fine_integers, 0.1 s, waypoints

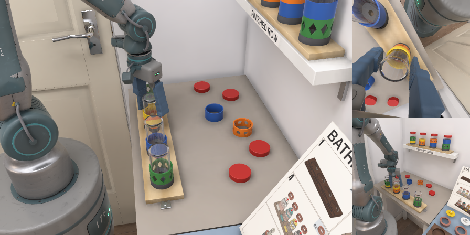R 256 226 79, -4 2 -100, -87 50 4, 63. Camera 509 -570 639, -16 79 -59, 99 16 -5
25581,22643,7871,15600,-27006,-524,6293

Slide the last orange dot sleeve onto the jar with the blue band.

26503,22609,13772,15627,-27093,-571,6293
